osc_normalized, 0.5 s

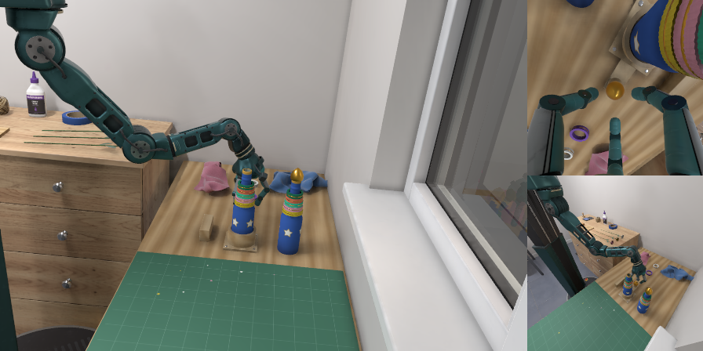R 611 -137 90, -1 0 -100, -83 56 0, 57, tips 0 -37 152, 32 18 153, -32 18 153. Base. Camera -141 -1241 759, 54 74 -40, 82 -56 9

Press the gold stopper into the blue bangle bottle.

[-0.002, -0.002, -0.097, 0.000, 0.000, 0.000, 0.23, 0.000, 0.000, 0.000, 0.000, 0.000, 0.000, 0.000, 0.000, 0.000, 0.000, 0.000, 0.000]
